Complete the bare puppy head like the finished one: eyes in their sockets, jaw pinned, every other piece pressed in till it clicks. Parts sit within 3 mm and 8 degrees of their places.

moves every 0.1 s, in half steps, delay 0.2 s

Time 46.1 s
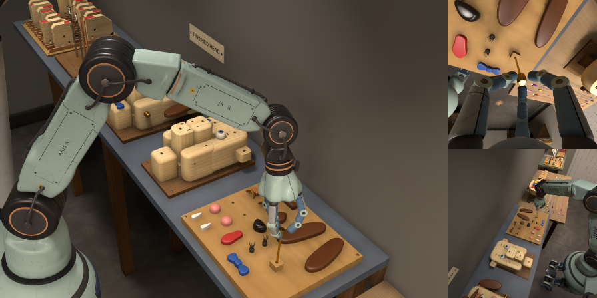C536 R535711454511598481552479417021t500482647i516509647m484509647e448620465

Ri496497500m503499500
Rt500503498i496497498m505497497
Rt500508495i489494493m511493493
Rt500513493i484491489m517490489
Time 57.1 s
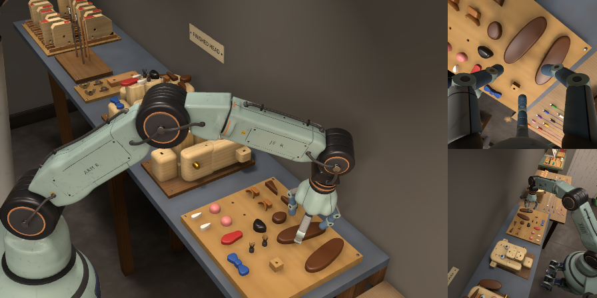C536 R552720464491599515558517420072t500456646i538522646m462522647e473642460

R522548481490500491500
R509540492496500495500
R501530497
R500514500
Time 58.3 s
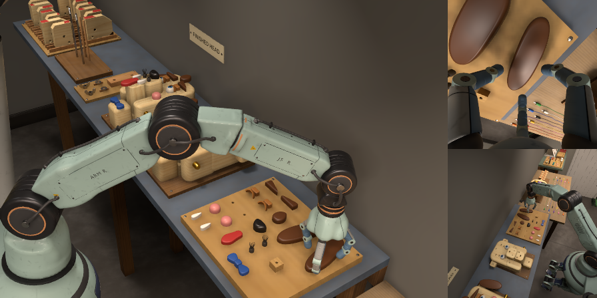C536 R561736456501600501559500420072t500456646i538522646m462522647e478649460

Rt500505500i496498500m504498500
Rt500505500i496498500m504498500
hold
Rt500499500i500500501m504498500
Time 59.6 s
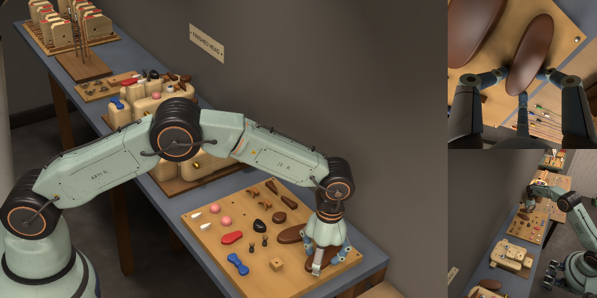C536 R561739456501600501559500419050t500465646i525519645m473517645e479650460

Ri492487496
R501504502
Ri493485496m512488495
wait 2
R501496502i493485496m511488495
R499486503
R496470502
R487458499t500518494i494485496m509489496
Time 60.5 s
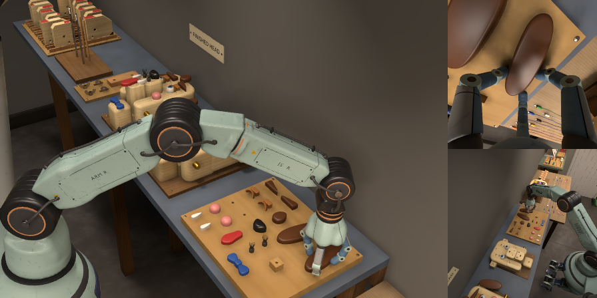C536 R561739456501600500559500419049t500465647i525518645m474517645e479650460

R464456494503500501500
R441462489t500516495m506489497
R421474484503500503500
R409490483
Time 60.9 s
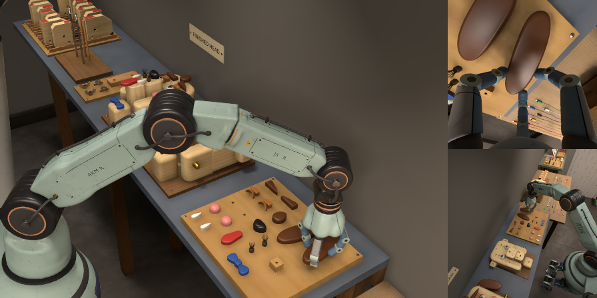C536 R558731455501600501559500419047t500465647i526516646m476515645e475644460

R425508487i494487496m504489497
R448520490502500504500
R472526495
R490526498
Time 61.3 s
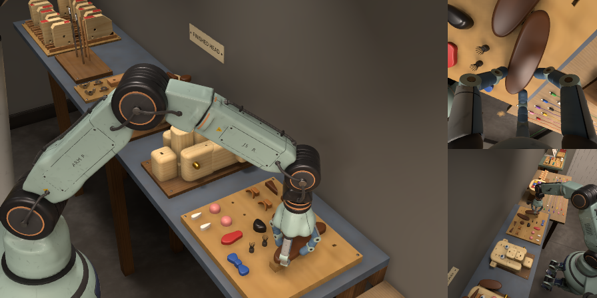C536 R540729453500600503559502419047t500464647i526515646m476515645e462630460

R497522499503500501500i495487496m503488497
R500518500503500503500
R500516500504500505500
R500520500507500506500
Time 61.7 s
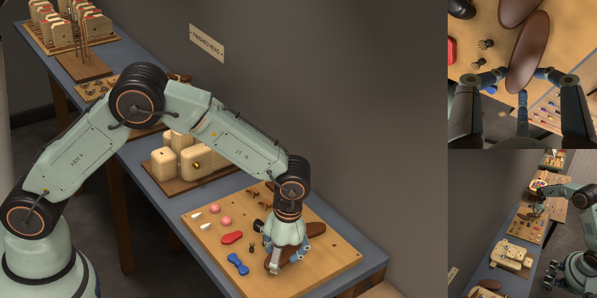C536 R536734452499600504559504419047t500464647i526515645m476515645e462630459

R500522500507500506500
R500522500i487493496m511494496
R498520501503500503500
hold
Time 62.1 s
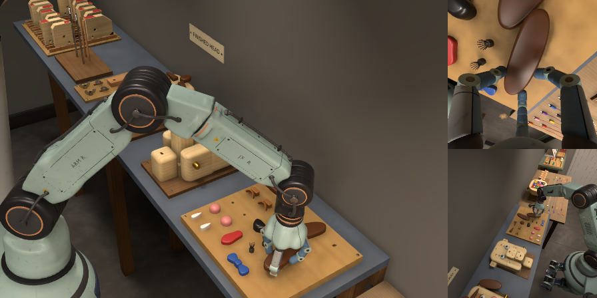C536 R536735452497600508559508420048t500462647i526514644m476514644e464632458

hold
Ri493490497m508490497
R503512501
R503502501
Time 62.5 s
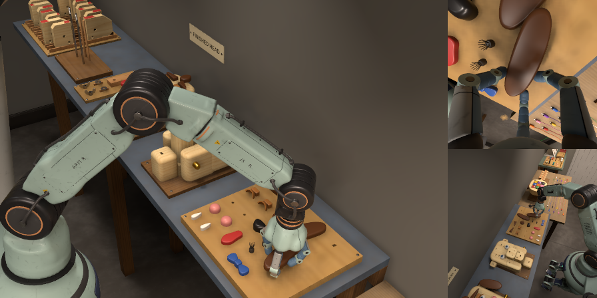C536 R536736452495599510559511420045t500463646i521517644m478517643e465632457

R501488502i494489497
R500460509
R495434519498500501500i494488496m507489496
R490424542
R486424563498500501500
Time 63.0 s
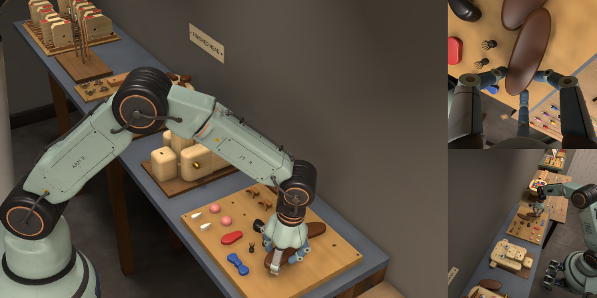C536 R536732453495599510559511420045t500463646i522517645m479517644e463631458

R481434581497502503500
R479444590
R477454597499502503500i494488496m506488496
R476462600499502503500
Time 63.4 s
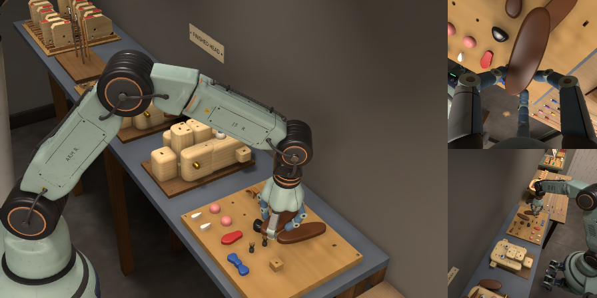C536 R533716465494600508558510419045t500463647i522516645m479516644e456625463

R476472604499502503500
R475480603499502503500
R474486605499500503500
R474492605499500503500
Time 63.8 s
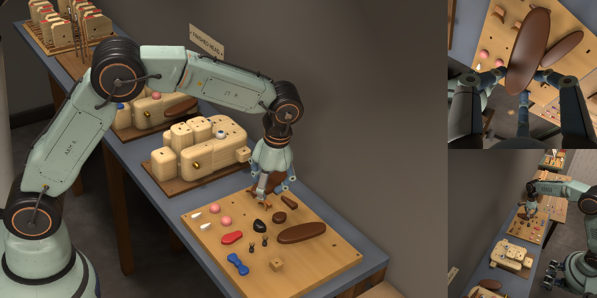C536 R528708488493600506557509418045t500463647i522516645m478516644e451622471

R474502605499502503500
R474510605499502503500
R475520603499502503500i495488496m505488497
R478530593
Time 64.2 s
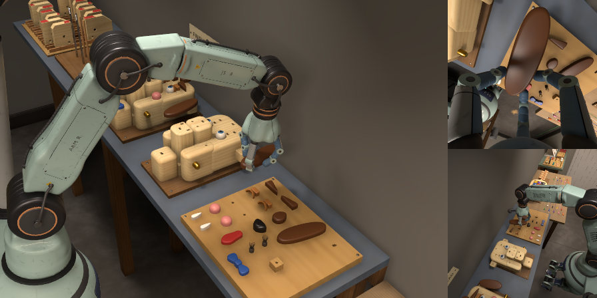C536 R522706511491599505556509418045t500463647i522516645m478516644e450623479

R485538570
R491542543501500502500
R494540522
R498530505
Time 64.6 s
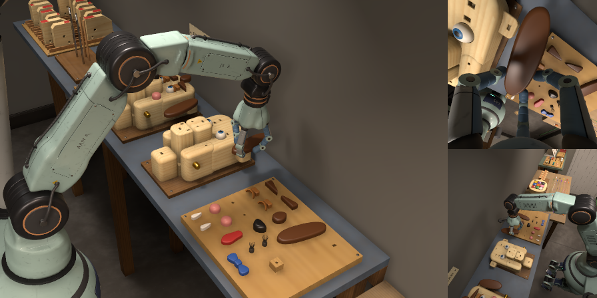C536 R518712531490599504555509417045t500463647i522516644m478516644e452627488

R499514498
hold
hold
R475508502499502498500
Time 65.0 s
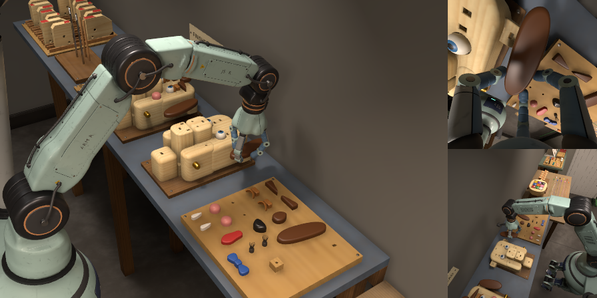C536 R517718534489599504555509417045t500463647i522516644m478516644e454630490

R450514507497502499500i496488497m504488497
R453510508498502501500
R467510506
R486510502
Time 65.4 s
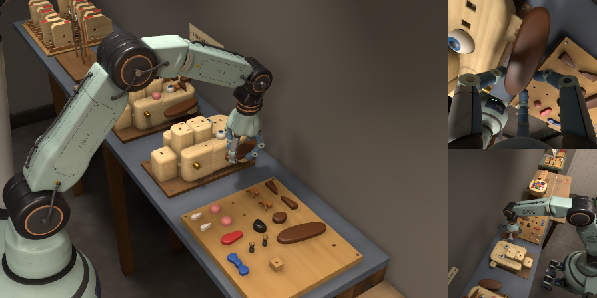C536 R512720534489599503554508416045t500463647i522516644m478516644e451627490

R496510500
R500510500
R500508500
R503506501
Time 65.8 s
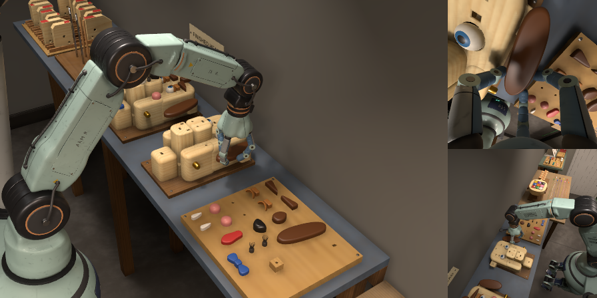C536 R508722535489599503554509416045t500463647i522516645m478515644e449626490

Ri497488497m503487496
R502502499
R499502498
R497502499
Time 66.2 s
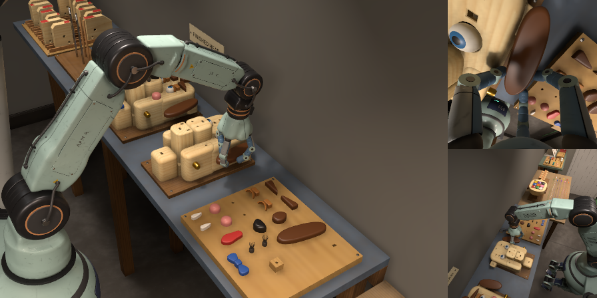C536 R508723535489599503554509416045t500462647i522515644m478515645e449627490

R497502499
R498504501
hold
R503502501
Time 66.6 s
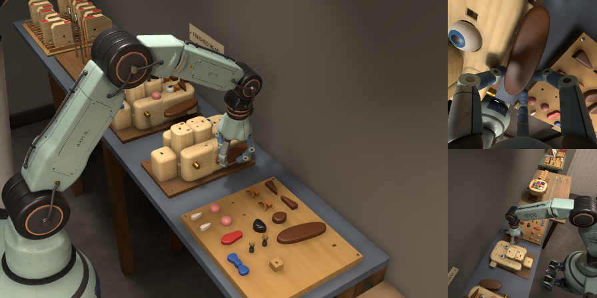C536 R508724535489599503554509416045t500462647i522515644m478515644e449626490

Ri498488498m503488497
R502502499
R499504498
R500504500
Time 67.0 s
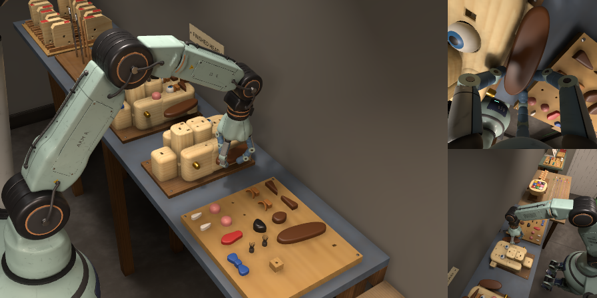C536 R508724535489599503554509416045t500462647i522515644m478515644e449627490

R501504502
hold
hold
hold
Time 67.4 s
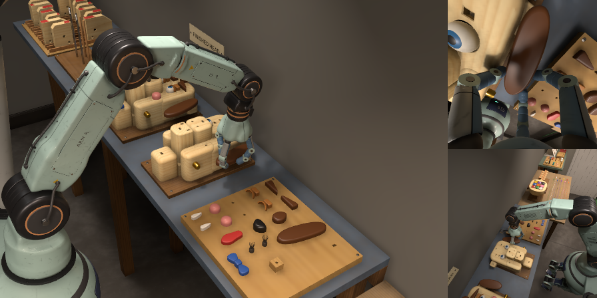C536 R508725535489599503554509416045t500462647i522515645m478515644e449627490

Rt500510498i498495499m502495499
R502502499t500501500i499500500m501500500
Rt500498500i502501500m498501500
Rt500496500i504502500m496501500
Rt500494500i511504501m490504501
Rt500494499i513505501m487505501
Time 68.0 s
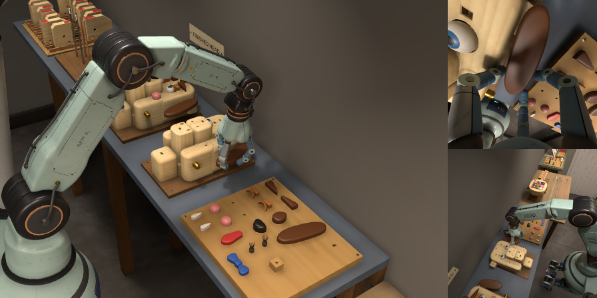C536 R508725535489599503554509416048t500461647i523516645m477516645e450627490

Rt500493499i510503501m490504501
R499498503t500493500i505502501m495502501
R499488503t500493500
R498478501t500492500
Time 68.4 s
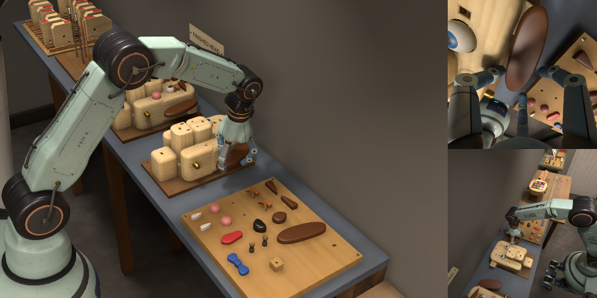C536 R508725534489599503554509416064t500459646i534520646m466520646e450627490

R498464496500498500500t500493500
R499452487500494500500t500503501i495497500m505497500
R499456474501486497500t500511501i490494500m510494500
R498464461503476497500i490494500m510494500
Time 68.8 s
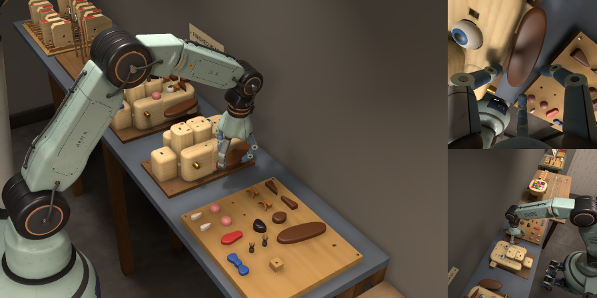C536 R508721534489599503554509416071t500453646i536521647m464521647e448625489

R498472451503470497500t500512500i491494500m509494500
R498476442503466497500t500512500i496497500m504497500
R499484437503464497500t500502499i498499499m502498499
R499492437503464497500t500506498i491495497m509495497
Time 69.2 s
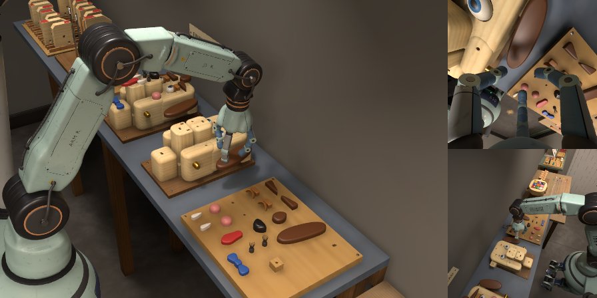C536 R508712526491600503567508427048t500464647i526515647m474515647e443621484

R498500435503464497500t500503499i497499499m503498499
R498508435503466497500t500509498i492495497m508495497
R499516437503466497500t500512497i489493495m511494495
R499522439505464496500t500499501i501500501m499501501
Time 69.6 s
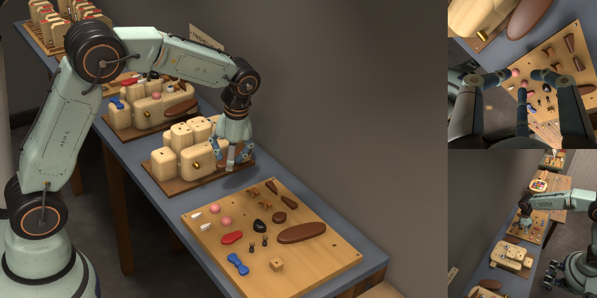C536 R507710512493600504585508448033t500472645i520511645m480511645e438616477

R498530442503464497500t500496502i507504503m493504503
R499536448502464495500
R498540455502466495500
R497544464503468497500
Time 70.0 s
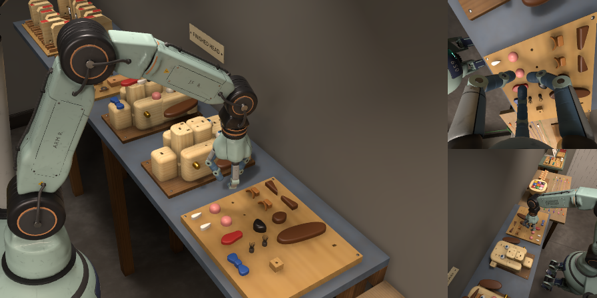C536 R506715499495600505596506473027t500476645i517510645m483510645e436614473

R499550474503474497500
R501550482501482497500
R500540491
R499528498500498500500
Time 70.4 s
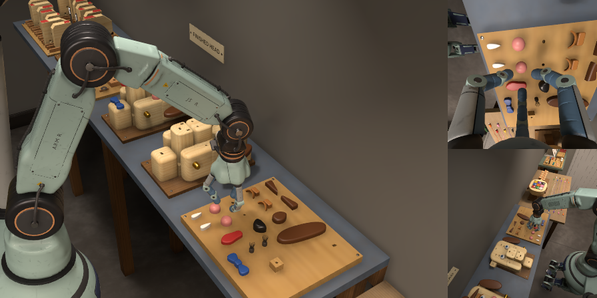C536 R506725490497600506600503497037t500474646i523513646m477513646e438615471

R498514501
R500504500
hold
hold
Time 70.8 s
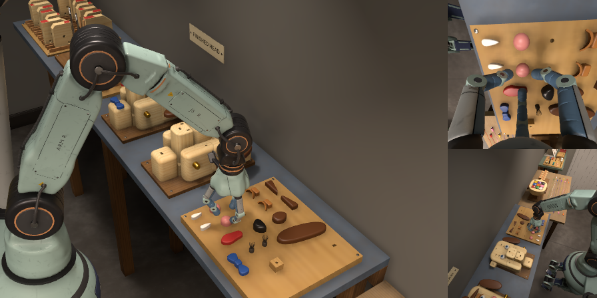C536 R506732489497600506600503501037t500474646i523513646m477513646e441617471

R500510500
R501522502
R501528502
R500528500t500504500i496498500m504498500
R500520500
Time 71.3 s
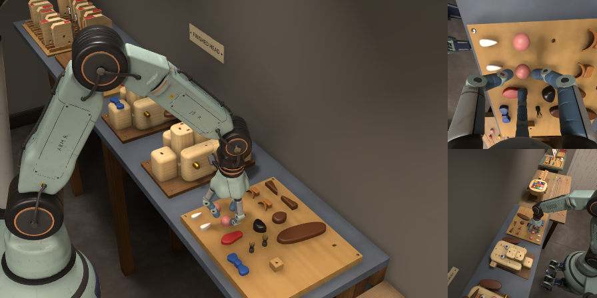C536 R506734489497600506600503500037t500474646i523513646m477513646e443617472

R500512500t500504500m504498500
R500506500t500504500i496498500m504498500
Rt500504500i496498500m504498500
Rt500499500i501500500m504498500
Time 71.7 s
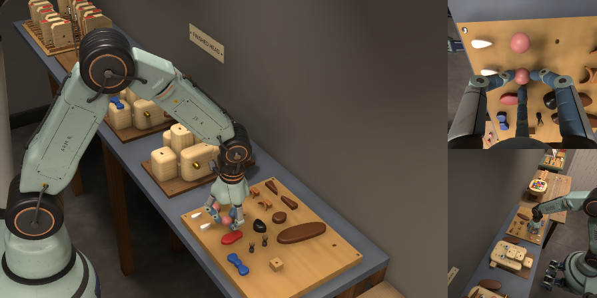C536 R506739489497600506600503500030t500477646i520511646m481511646e445619473

Rm504498500
Ri501500500m504498500
R500504500m504498500
Rm504497500
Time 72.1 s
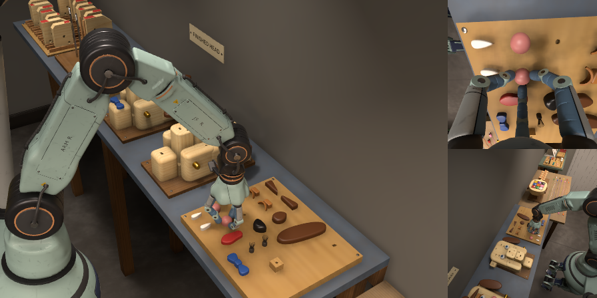C536 R506739489497600506600503500027t500477647i520511647m485509647e445619473

R500502500t500503499i495498498m503498498
Rt500508497i490494495m508495495
Rt500513495i484491492m513492491
Rt500513495i484490492m515492491
hold
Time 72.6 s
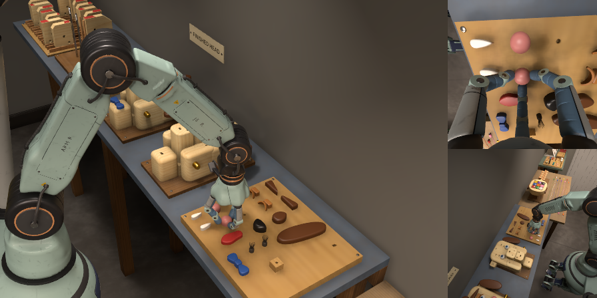C536 R506739489497600506600503500023t500478646i519511646m487507646e446619473

Rt500508497i490493495m509495495
R500492500
R500482500
R499464503
R498446505
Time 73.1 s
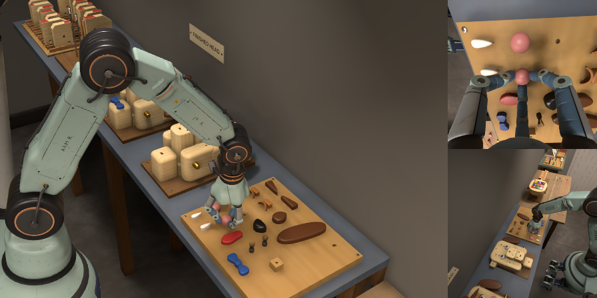C536 R506738489497600506600503500022t500478646i519511646m488507646e445619472

R495426518
R492412532
R488412547t500509496i489493495m510495495
R485416559t500510496i487492494m512494494
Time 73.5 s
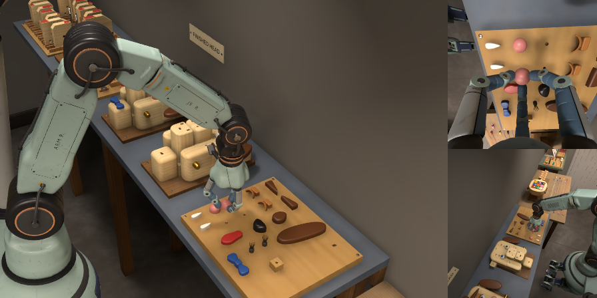C536 R505725492498600506600502501022t500478646i519511646m488507646e439615471

R483424571t500512495i486491493m513493493
R480432579i485490492m514492492
R477442587
R475450592
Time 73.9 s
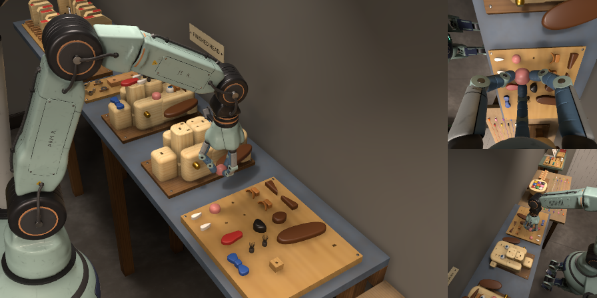C536 R502707506498600506600502500022t500478646i519511646m488507646e430612472

R474460595
R475472596
R477488596
R478506588
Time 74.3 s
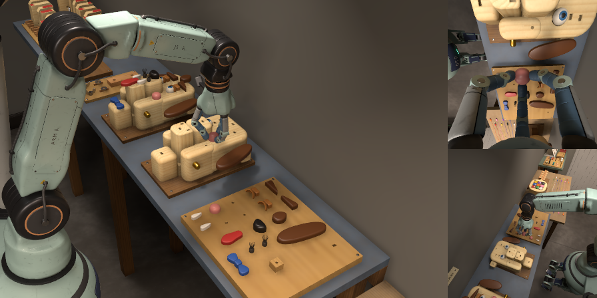C536 R497696526497600506600503500022t500478646i519511646m488507646e429612476

R483522565
R488532538
R495532518t500510496i487491494m511494494
R500526504t500508496i490492495m508496495
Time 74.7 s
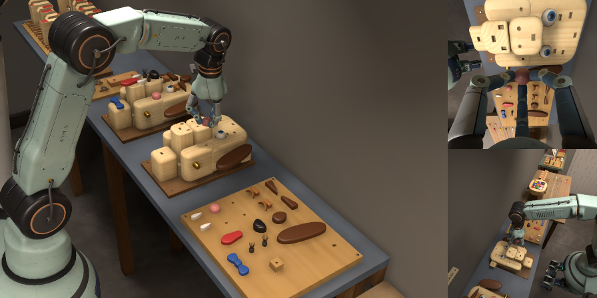C536 R492698543497600506600503501022t500478646i519511646m488507646e432615483

R500516500
hold
Rm508495496
hold
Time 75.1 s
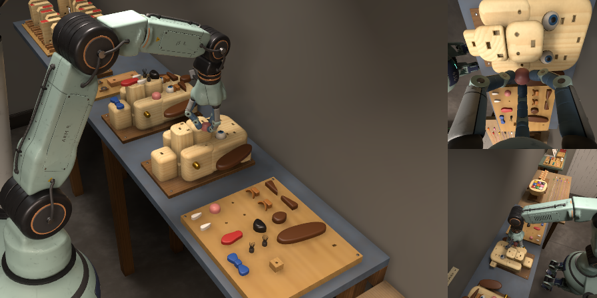C536 R492703545497600506600503500022t500478646i519510646m488507645e433616485

R502502499
R502516499503500501500
R501530497503500503500
R501540497503500503500
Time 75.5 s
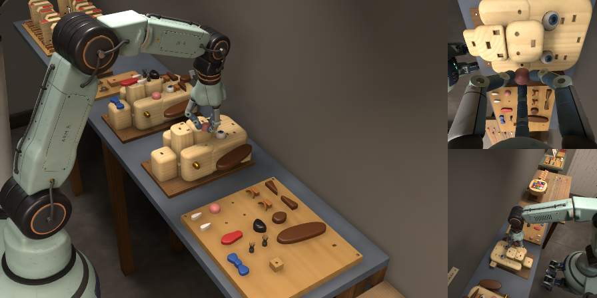C536 R492704545497600507600503501022t500478646i519510646m488507646e433616485

R501542497503500503500
R500536500
R500526500
R500516500
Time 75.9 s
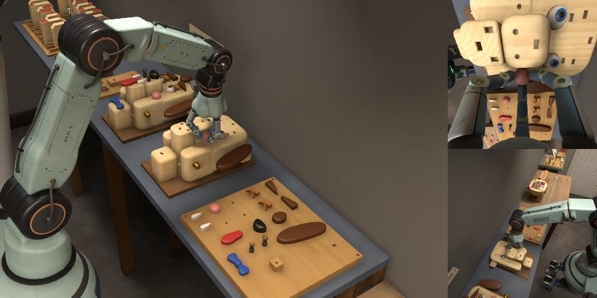C536 R492712544495599509600505501022t500478646i519510646m488507646e435617486

R501506497
R502504499
R501504502
R497504503
